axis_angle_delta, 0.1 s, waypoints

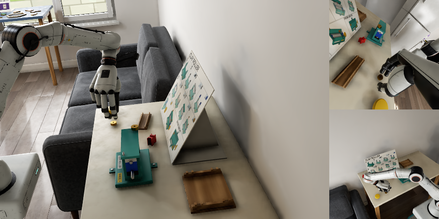R 480 340 53, 0 -1 -100, -27 -96 1, 34, tips 21 39 176, 34 94 178, 9 94 177, -14 57 94, -30 55 84. Base. Camera 596 -1030 730, 6 89 -45, 99 -11 -8

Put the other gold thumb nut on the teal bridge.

position: -0.3 -0.6 -0.5; rotation: 0.33 0.66 -0.67 0.3; gripper: 3.4; thumb: 0.0 0.0 0.0; index: 0.0 0.1 0.0; middle: 0.0 0.1 0.0; ring: 0.0 0.0 0.0; little: 0.0 0.0 -0.1
base: 0.0 0.0 0.0
